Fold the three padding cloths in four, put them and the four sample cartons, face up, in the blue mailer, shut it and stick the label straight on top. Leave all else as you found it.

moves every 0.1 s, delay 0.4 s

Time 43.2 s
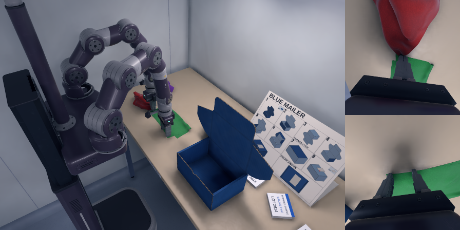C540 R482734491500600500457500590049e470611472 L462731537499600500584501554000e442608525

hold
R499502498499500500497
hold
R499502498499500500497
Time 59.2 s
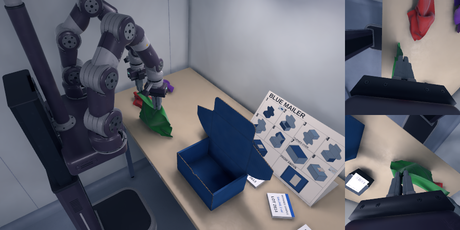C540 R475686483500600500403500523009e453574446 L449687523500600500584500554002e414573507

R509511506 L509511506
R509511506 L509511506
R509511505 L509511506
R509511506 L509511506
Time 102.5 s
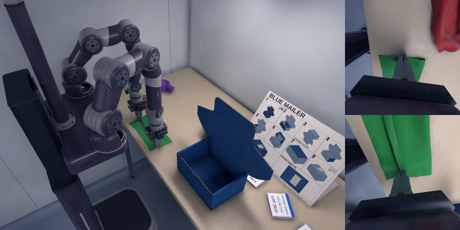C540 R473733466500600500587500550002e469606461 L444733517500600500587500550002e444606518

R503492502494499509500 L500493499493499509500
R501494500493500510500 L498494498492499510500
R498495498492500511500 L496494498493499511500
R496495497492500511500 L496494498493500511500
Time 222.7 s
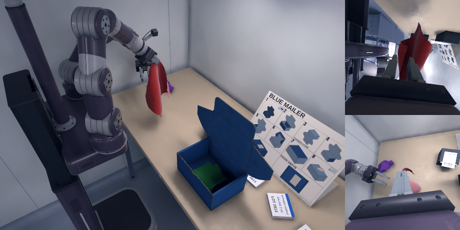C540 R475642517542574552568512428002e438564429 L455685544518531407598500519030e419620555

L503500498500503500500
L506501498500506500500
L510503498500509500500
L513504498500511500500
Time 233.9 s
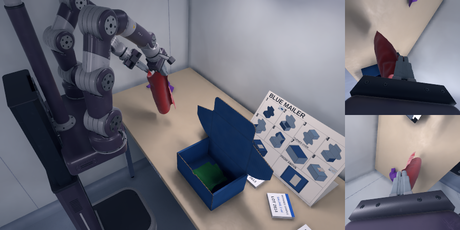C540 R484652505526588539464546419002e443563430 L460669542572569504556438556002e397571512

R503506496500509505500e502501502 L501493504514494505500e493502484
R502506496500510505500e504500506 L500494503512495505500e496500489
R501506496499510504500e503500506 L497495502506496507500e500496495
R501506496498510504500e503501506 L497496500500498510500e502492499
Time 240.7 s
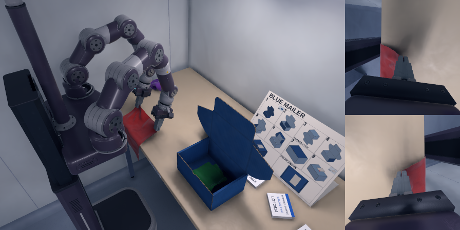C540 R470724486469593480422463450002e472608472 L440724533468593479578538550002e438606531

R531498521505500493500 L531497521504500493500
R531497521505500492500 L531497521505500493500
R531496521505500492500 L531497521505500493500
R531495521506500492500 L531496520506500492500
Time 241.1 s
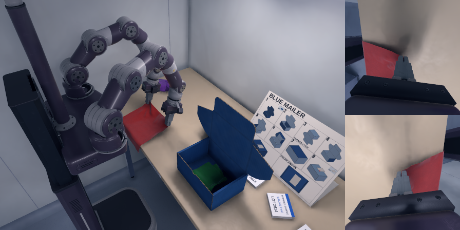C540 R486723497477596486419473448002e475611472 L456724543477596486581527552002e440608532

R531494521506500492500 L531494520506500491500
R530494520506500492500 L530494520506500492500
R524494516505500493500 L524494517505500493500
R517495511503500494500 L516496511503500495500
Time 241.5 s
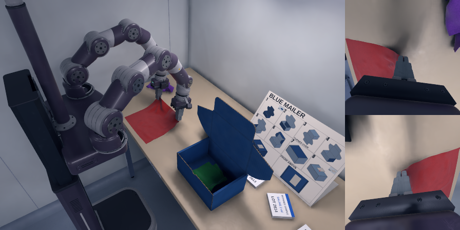C540 R500722506487599492417485446002e478615472 L470722553487599492583515554002e442611533

R509496506 L508497505502500497500
R502498501501500499500
L500499499
hold
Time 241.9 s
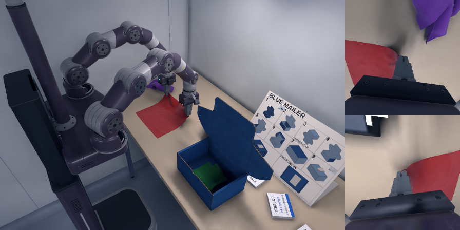C540 R513720514498600499416498446002e481618473 L483720561498600499584502554002e443613534

hold
R497496497502500499500 L496495496501500498500
R493492494503500498500 L493491493502500497500
R488487490504500497500 L489486490503500496500
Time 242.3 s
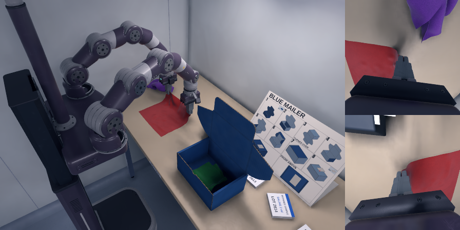C540 R514720515500600500416500446002e481618473 L484720562499600500584501554002e444614534

R486485488504500496500 L485485486503500495500
R484488486505500496500 L482488484504500495500
R482493485506500496500 L481492484504500495500
R481496484506500496500 L481495484504500494500
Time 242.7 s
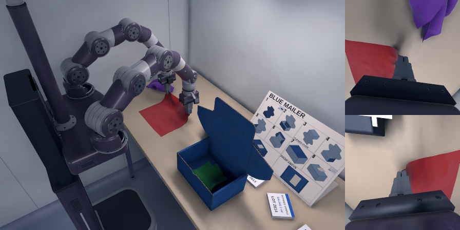C540 R512718513502600503416503446002e480615472 L482718560503600502584497554002e442610533

R480497484506500496500 L481497485504500494500
R480498484506500496500 L481498484504500494500
R481499484506500496500 L481499484504500494500
R481502485506500496500 L481502484505501494500
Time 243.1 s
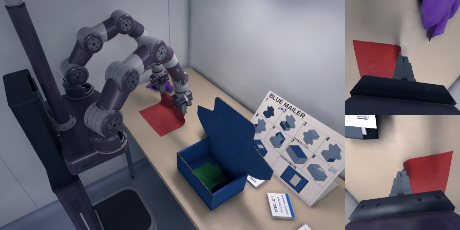C540 R506714509508599511416512447002e475603467 L475714555510599507583488554002e437599528

R481505485507499497500 L482506485505500494500
R482509485507500497500 L483509486504500494500
R483512487506500496500 L484512486504500494500
R484514488506500496500 L484513487504500493500
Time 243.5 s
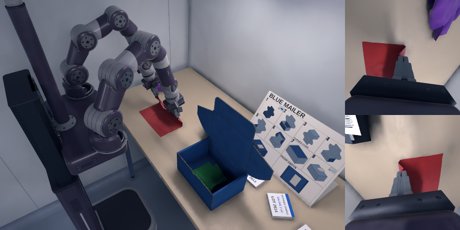C540 R496713501515597521418524449002e470596464 L466713547521597514581474552002e432594525

R484514488507500497500 L484514488504500493500
R485515489507500497500 L484515489504500494500
R485517489507499497500 L485516489505500494500
R485517489506499497500 L486517490504500494500
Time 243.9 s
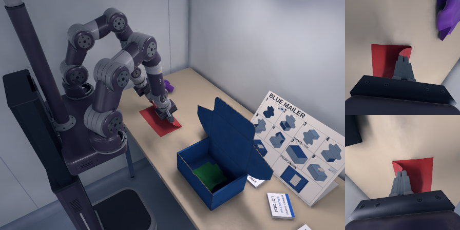C540 R489718496521593530420534451002e467597462 L458718542531593520578463550002e431596523

R486516490505500498500 L486517491503500496500
R489513492503500500500 L488514492
R492509494 L491510494
R496504496 L495505496
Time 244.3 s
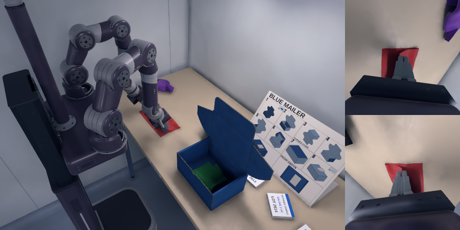C540 R482726491525588540422542455002e466604465 L452725537539588526574453548002e433604524

hold
hold
hold
R497499497 L498499499
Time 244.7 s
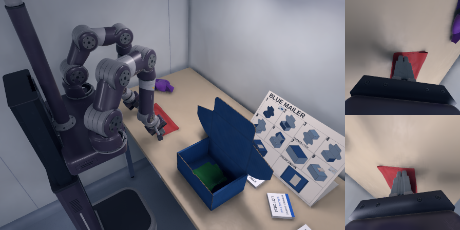C540 R478731489525587543422545456002e465612467 L447731535542587527573450547002e434613526

R495499495 L496499498
R494499493 L495499498
R494499493 L495498498
R496499496
hold
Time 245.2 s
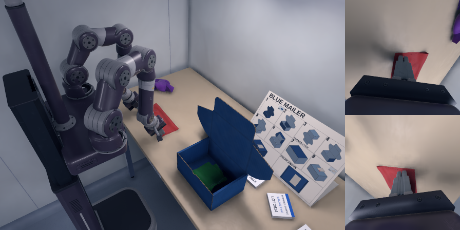C540 R477731488525587543422544456002e465612467 L447731534541587527573450547002e434614526

hold
hold
hold
R499499499501500499511 L499499499500500499511
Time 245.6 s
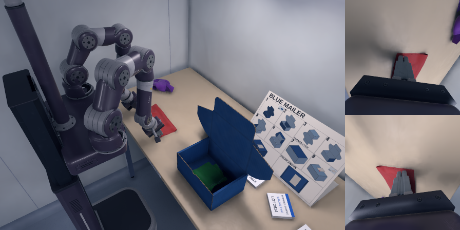C540 R475731486525587543422544456002e464612467 L445731534542587527573450547002e434614526

hold
R500499499500500500500
R500500499
hold
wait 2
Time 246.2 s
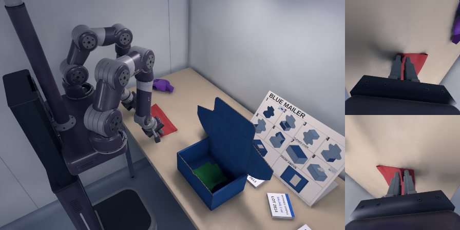C540 R475731486526586543422545456013e463613468 L445731534542587527573450547013e433614527

hold
R498495497 L497496498
R496491495 L495492496501500501500
R494487493 L492487494
R494484490 L491484493
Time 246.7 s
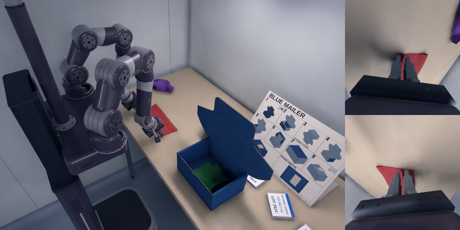C540 R475731486526586543422545456013e464613467 L445731534542587527573450547013e433614527

R495482490 L491482493
R496482491 L493482494
R497486493 L495485496
R498490495 L496490497
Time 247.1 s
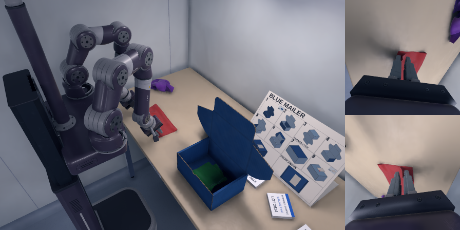C540 R473727484526586543422545456013e462609466 L443727532541587528573450547013e432611525

R499494497 L498495498
L499498499
hold
hold
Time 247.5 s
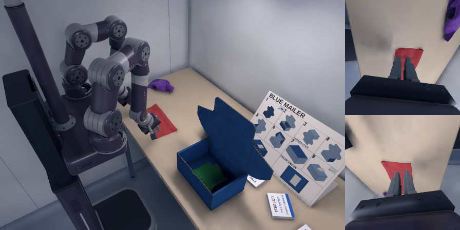C540 R472720480526586543422545456013e460602463 L440720530542587528573450547013e429604523

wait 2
L500499500499499500500
L503501504498497500500
L508504510496492500500
L513506517492486501500
L517507525489481501500
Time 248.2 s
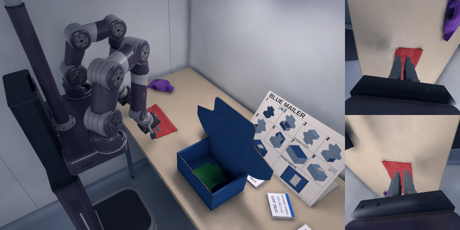C540 R472719480526587543422545456013e460601462 L439719530541587528573450547013e429603523

L521506532488476501500
L522502538487471502500
L522497542485468503500
L521490545485465503500
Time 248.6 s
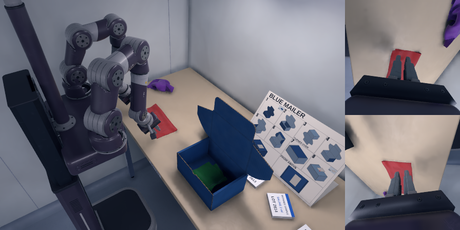C540 R472719480526586543422545456013e460601462 L443721535537589526567454559013e429602525

L517483546486464504500
L513478544487464505500
L508473541489465505500
L503471536491468505500
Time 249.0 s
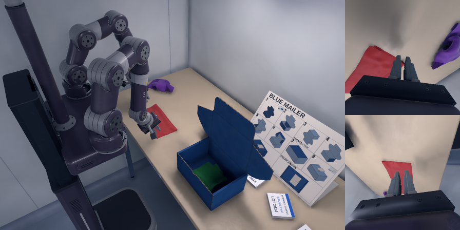C540 R472719480526586543422545456013e460601462 L453723551525595520536472589013e429600531

L500471529492472505500
L498474522494477504500
L497479516496483503500
L498485509497489503500
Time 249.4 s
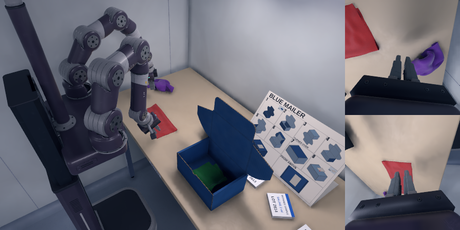C540 R472719480526586543422545456013e460601462 L460714571509599510484492598013e428599538

L499493503498495502500
hold
hold
hold
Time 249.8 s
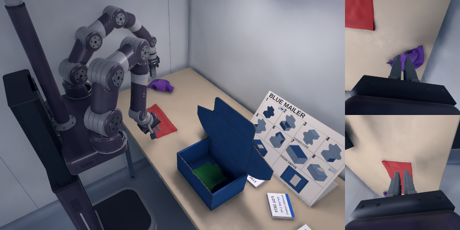C540 R471719480526586543422545456013e460601462 L460703582502600502452499588013e426598542

hold
hold
L499498498
hold
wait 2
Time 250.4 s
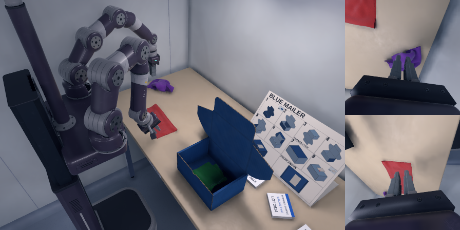C540 R471719480526586543422545456013e460601462 L460701583500600500446500584013e426599543

R500500500500500501500
R500501503500503503500
R500504507500509506500
R500507513499515510500
R500509518499520514500
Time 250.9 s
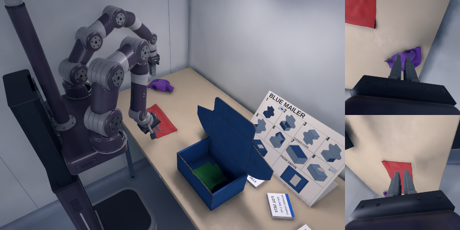C540 R471719480526586543422545456013e460601462 L460701583500600500446500584013e426599543

R499509523498525516500
R499509526497530518500
R498508528496534518500
R497505528494536517500
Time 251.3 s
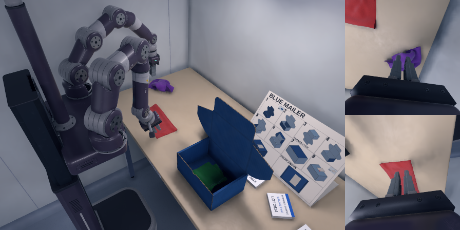C540 R472721484523589540413537467013e460601464 L460701583500600500446500584013e426599543

R495502528493537515500
R495499526492537513500
R494496523492535510500
R493494521492533507500
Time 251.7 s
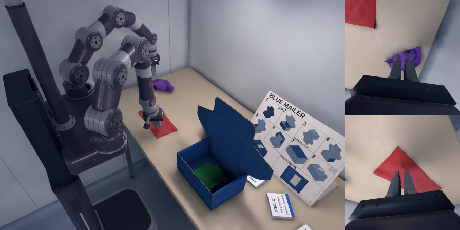C540 R472726497512596526402508516013e459603469 L460701583500600500446500584013e426599543

R494494516493529506500
R495493512494523504500
R496494508496516502500
R497497503497509501500
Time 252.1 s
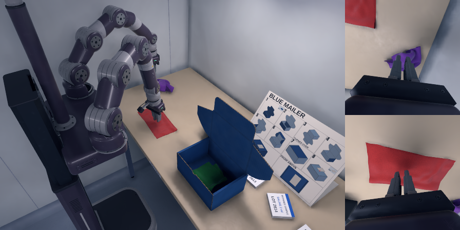C540 R470725509504599510424497565013e458605476 L460701583500600500446500584013e426599543

R499498500499504500500
R500499499
hold
hold
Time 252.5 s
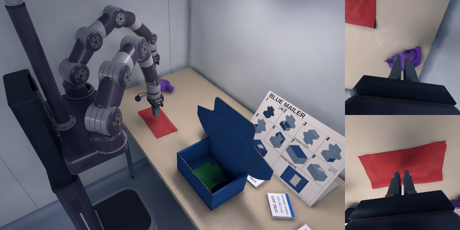C540 R468723514500600500449500586013e456607479 L460701583500600500446500584013e426599543

R500503499500500500535 L500499498500500500540
R500506499 L500499498500500500540
R499510498 L500499499501500500540
R499513498501499501500 L500498499501500500518
R500514499
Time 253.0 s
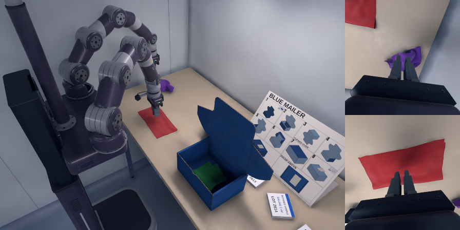C540 R468723514500600500451500587013e456607479 L460701583500600500446500584013e426599543

R500513499
R500511498
R500507499
R500503499
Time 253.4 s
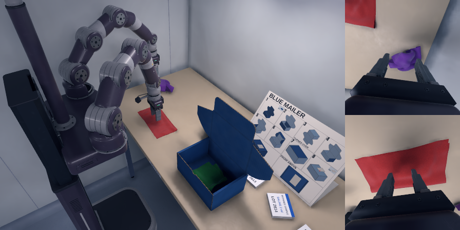C540 R468728514500600500450500587048e456611480 L460701583500600500446500584070e426598543

hold
hold
R500500499
R500501499
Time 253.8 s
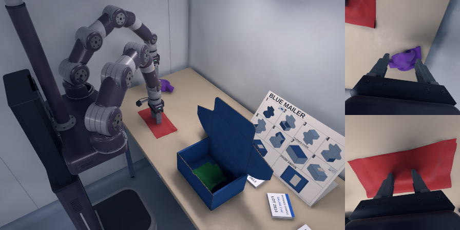C540 R468733514499600500450500587048e457615482 L460700583500600500446500584070e426598543

R499502498
R499502498
R500503498
hold
hold
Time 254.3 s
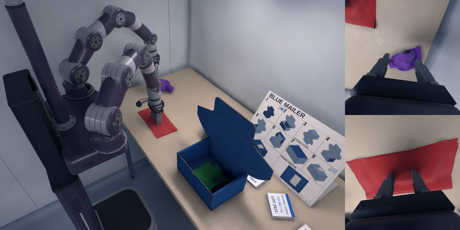C540 R468734514499600500450499587048e457615482 L460700583500600500446500584070e426598543

hold
R499502498500500500497 L500499499
R499502498500500500496
hold
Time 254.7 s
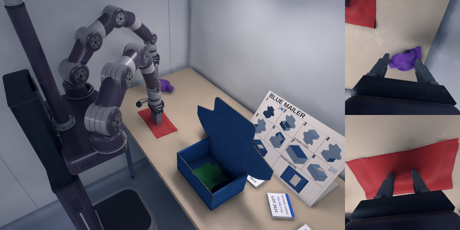C540 R468734514500600500450500586048e457616482 L460700583500600500446500584070e426598543

R500502498500500500497
hold
R499503498500500500497
hold
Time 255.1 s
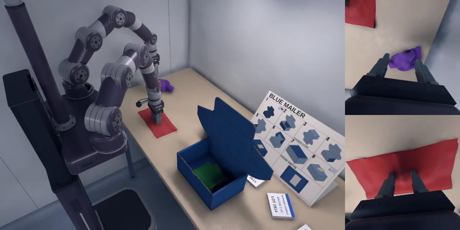C540 R468734514500600500450500586044e457616482 L460701583500600500446500584070e426599543

R500502498500500501497
hold
R499502498500500500497
hold
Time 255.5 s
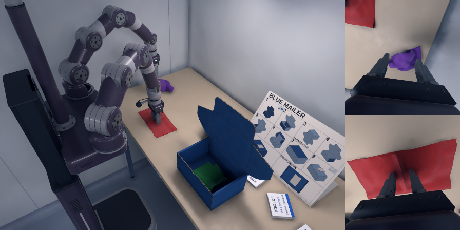C540 R468734514500600500450500586038e457616482 L460700583500600500446500584070e426598543

R499503498500500500497
hold
R500502498500500500497
hold
